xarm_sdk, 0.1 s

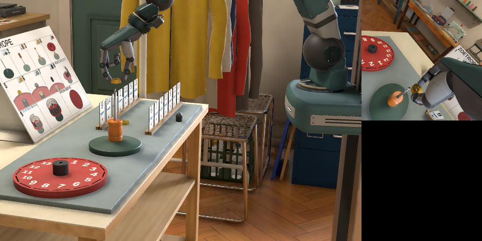R 617 168 202, -2 8 -100, 99 15 0, 11, tips 16 28 124, 16 64 125, 7 45 63. Camera 363 1689 541, 5 -96 -28, -100 -6 2
arm.set_servo_cartesian([617.0, 167.9, 202.3, -179.8, -4.7, 98.6])
arm.set_gripper_position(100)
arm.move_thumb(15.6, 28.5, 123.8)
arm.move_index(15.8, 64.3, 124.9)
arm.move_middle(6.7, 45.3, 63.1)

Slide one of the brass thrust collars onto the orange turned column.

arm.set_servo_cartesian([617.8, 181.8, 198.0, -180.0, -5.1, 99.4])
arm.set_gripper_position(0)
arm.move_thumb(16.5, 34.7, 122.5)
arm.move_index(16.7, 57.8, 123.1)
arm.move_middle(6.7, 45.4, 63.0)
